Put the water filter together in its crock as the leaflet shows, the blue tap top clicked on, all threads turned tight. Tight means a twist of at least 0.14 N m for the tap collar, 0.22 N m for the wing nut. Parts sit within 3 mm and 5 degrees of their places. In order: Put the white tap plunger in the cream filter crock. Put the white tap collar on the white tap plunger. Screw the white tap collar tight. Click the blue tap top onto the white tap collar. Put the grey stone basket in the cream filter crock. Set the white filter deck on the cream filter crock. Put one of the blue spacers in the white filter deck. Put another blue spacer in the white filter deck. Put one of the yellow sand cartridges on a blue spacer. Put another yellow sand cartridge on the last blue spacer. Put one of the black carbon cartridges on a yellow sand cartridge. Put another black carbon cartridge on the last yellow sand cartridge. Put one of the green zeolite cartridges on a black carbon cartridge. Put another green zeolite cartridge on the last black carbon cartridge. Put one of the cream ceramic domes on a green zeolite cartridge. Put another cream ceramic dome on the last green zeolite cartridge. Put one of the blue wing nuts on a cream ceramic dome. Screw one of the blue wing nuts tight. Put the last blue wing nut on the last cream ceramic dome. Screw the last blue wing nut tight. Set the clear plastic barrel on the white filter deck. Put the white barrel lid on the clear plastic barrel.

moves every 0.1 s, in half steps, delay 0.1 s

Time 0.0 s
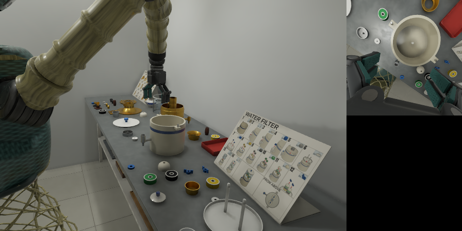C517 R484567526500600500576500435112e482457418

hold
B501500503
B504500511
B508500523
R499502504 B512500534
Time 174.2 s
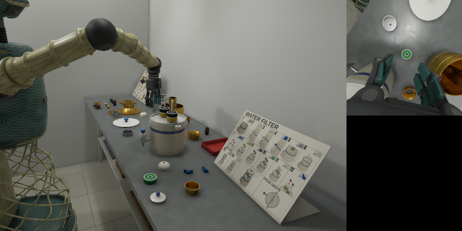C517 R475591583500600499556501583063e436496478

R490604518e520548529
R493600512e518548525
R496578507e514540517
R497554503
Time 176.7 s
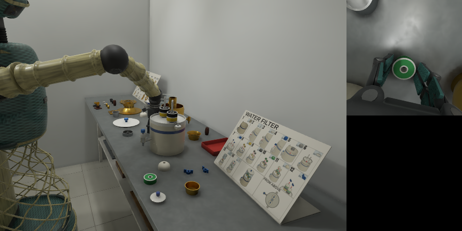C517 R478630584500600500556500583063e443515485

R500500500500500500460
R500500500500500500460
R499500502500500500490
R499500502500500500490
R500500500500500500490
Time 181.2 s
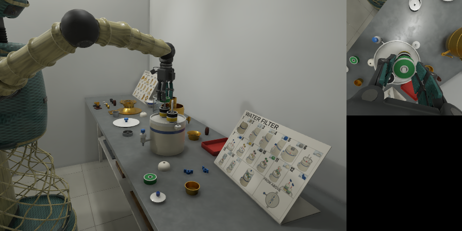C517 R494569542500600500556500583051e428490445

R500538500e507516498
R499516502
hold
R497500500
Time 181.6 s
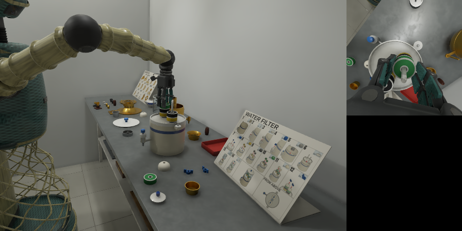C517 R494574542500600500556500583051e429493445

hold
R500500500500500500512
hold
hold
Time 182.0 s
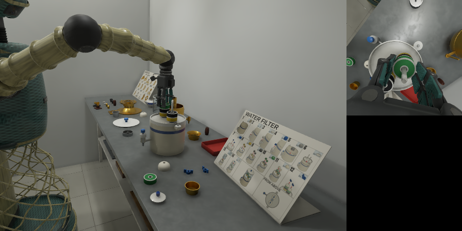C517 R494574542500600500556500583063e429493445

hold
R499496502
R499476502
R500450500
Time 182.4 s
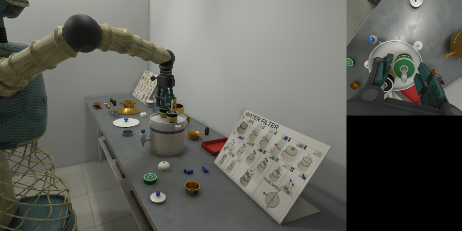C517 R494573542500600500556500583063e428492445

R498420499
R496406492e480468493
R493414465500504500500e475474471
R490434437500510500500e468480447
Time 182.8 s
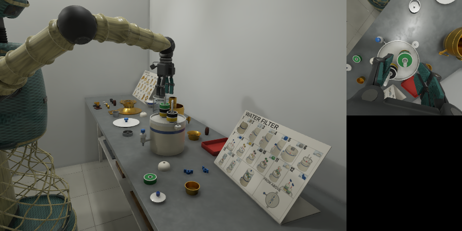C517 R494555539500600500557500582063e424485442

R488462412500516500500e462490430
R485488399499520502500e461502418
R483510395499524502500e461512415
R485522396499524502500e460516417
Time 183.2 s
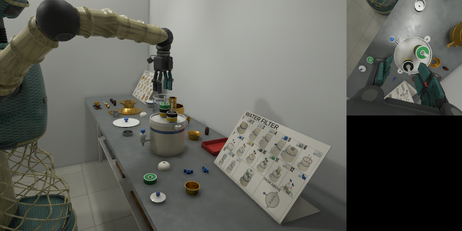C517 R490552516500600501570500571063e416485425

R484534398499522502500e463524420
R484542401498522499500e463528422
R484550406498522499500e464532428
R487556409499522502500e465536432
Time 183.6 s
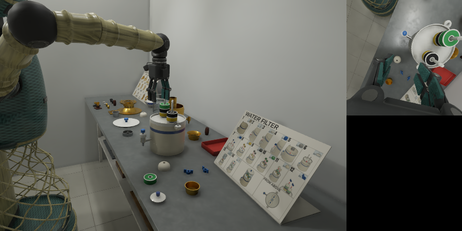C517 R487561494501600500581499559063e407491407

R488560414499522502500e467538439
R487568416499524502500e468540442
R486572423500522500500e471544447
R489578429500522500500e473544451
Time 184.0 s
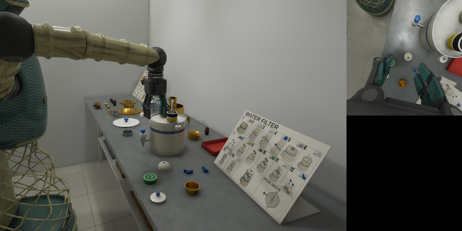C517 R485574479500600501589500546063e400500394

R490586434497522500500e478544458
R491588443497522500500e483544465
R493592452500522500500
R494596461500522500500
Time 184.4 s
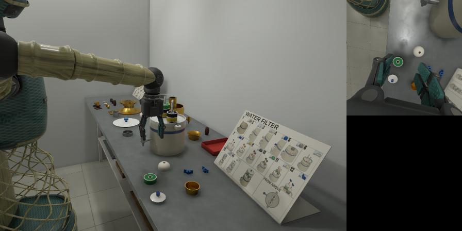C517 R483594466500600500595500530063e396510387

R494600469500522500500
R497598479500518500500e507532495
R496578489498510499500e508530496
R498554496498504499500e509516502
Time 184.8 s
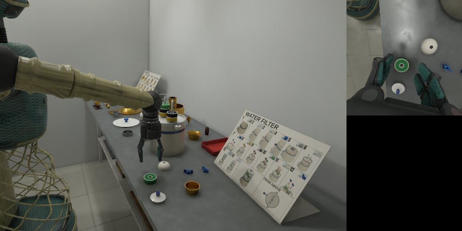C517 R482614460499600500598501518063e398516385

R499524502501502498500e504508501
R499506502
hold
hold
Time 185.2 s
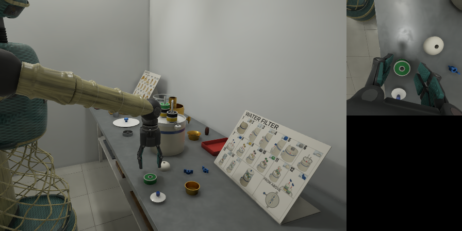C517 R482618460500600500599500517063e398517385

R503506484
R504516467
R504534470
R503546484
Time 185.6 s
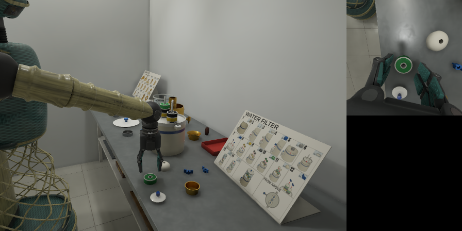C517 R482622455500600501599500517063e397519384

R502548494
R500538500
R497520500
R499506502
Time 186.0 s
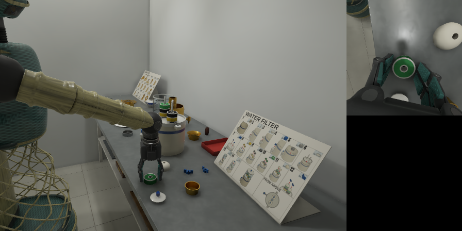C517 R483630454500600500599500517063e399521385

hold
R499498502500500500460
R499498502500500500460
R499498502500500500460
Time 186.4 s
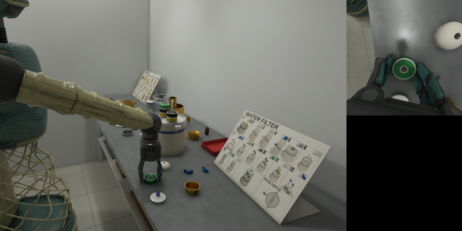C517 R483630454500600500599500517051e399521385

R499498502500500500490
R500498500498500499490
R500498500498500499490
R499498502500500500500
hold
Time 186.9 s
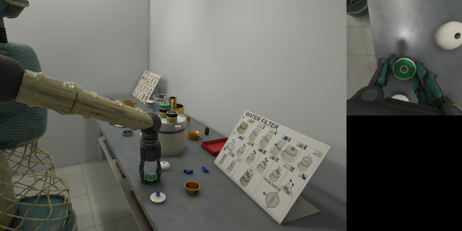C517 R483630454500600500599500517051e399521385

hold
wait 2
R499474502e492500494
R500444503e485492490
R502416507e482482490
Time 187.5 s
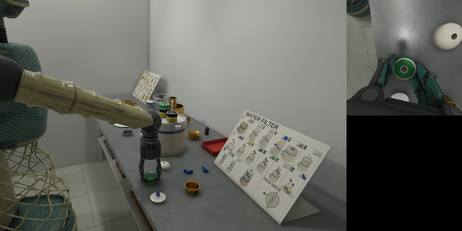C517 R483625454500600500599500517051e397520384

R503396515e487474497
R505390525
R509392533
R512394541
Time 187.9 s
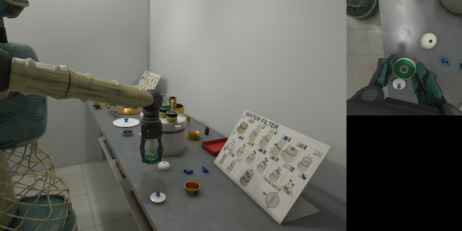C517 R484602459501600500599499517051e395513384

R516396550e516454531
R517400558e523456538
R517406564e527452546
R519412571e530452551
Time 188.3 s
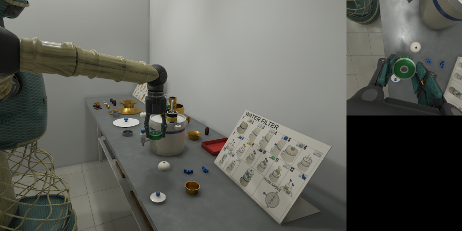C517 R488579473500600500599500517051e399503392

R521418575
R524424580
R526428584
R525434589e538460573
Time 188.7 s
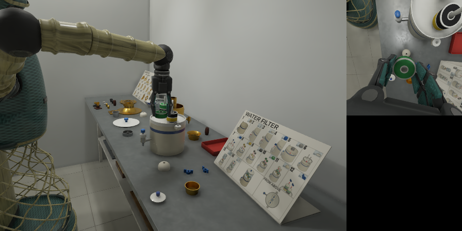C517 R493564488500600500599500517051e406492406

R527438593e538466576
R527448596e539468582
R530456601e539470587
R530474601e541480589
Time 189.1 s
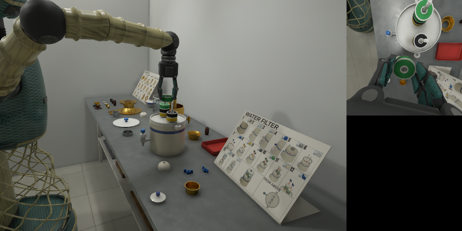C517 R499553508500600500599500517051e415485424

R529490597e539488585
R519514568e529500556
R510528535
R504520511
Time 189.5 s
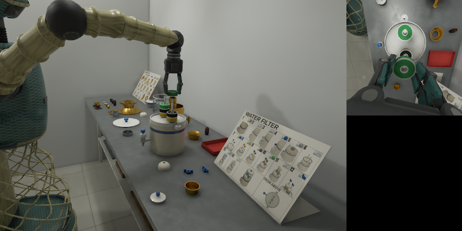C517 R504554523500600499599500517051e421484437

hold
hold
R499498502
R500502500
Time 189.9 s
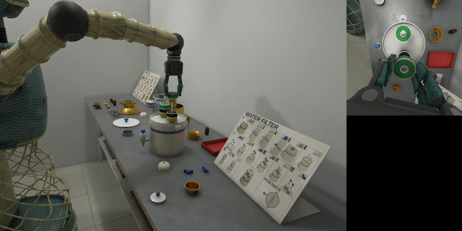C517 R504555524500600500599500517051e422484437

R500510500
R499516502
R499518502
R499518502
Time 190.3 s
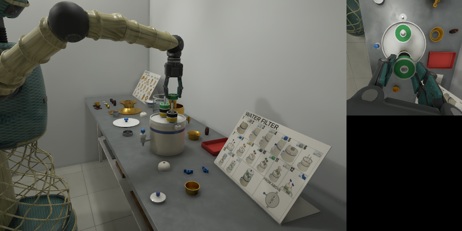C517 R504558524500600500599500517051e422485437

R500524500
R500534500
R499550502e511524496
R499560502
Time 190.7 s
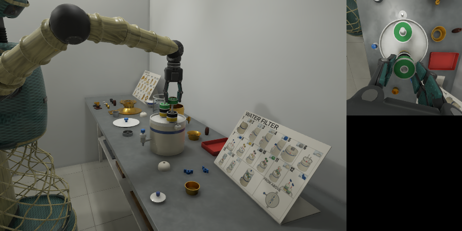C517 R504566524500600500599500517051e424488437

R500554500
R500536500
R499518502
hold
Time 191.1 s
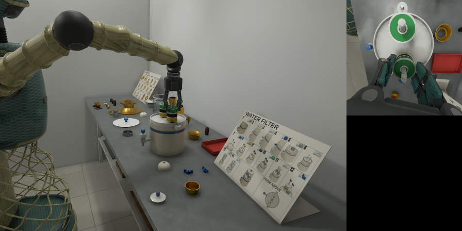C517 R504574524500600500599500517051e425491437

hold
R500502500502500501512
hold
R499502502500500500500
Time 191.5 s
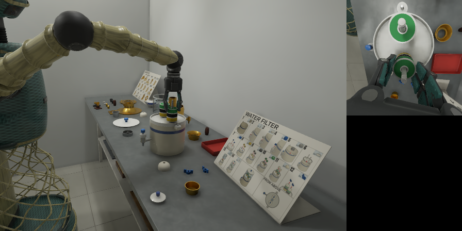C517 R504575524500600500599500517063e425491437

R499498502
R499484502
R499462502
R499440502e490482499
